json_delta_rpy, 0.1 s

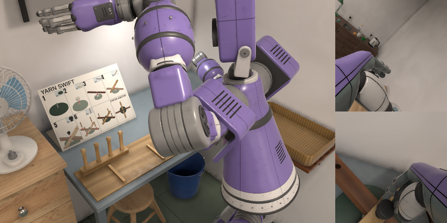R 388 -581 97, 0 0 -100, -65 -76 1, 0, tips 2 53 116, 25 59 126, 6 59 125, -10 43 57. L 331 358 786, 98 -7 -20, -6 -100 6, 96, tips 15 12 123, 21 -106 124, 4 -106 125, -13 -107 122. Base. Camera -284 824 1014, 47 -67 -57, -82 -58 0

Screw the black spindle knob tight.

{"right": {"position": {"x": 0.0, "y": 0.1, "z": -0.4}, "grip": 0.33, "thumb": {"thumb_x": -0.9, "thumb_y": -8.4, "thumb_z": 1.3}, "index": {"index_x": -0.3, "index_y": 5.8, "index_z": 0.3}, "middle": {"middle_x": -0.2, "middle_y": 5.0, "middle_z": 0.5}, "ring": {"ring_x": 0.0, "ring_y": -1.1, "ring_z": 2.2}}}
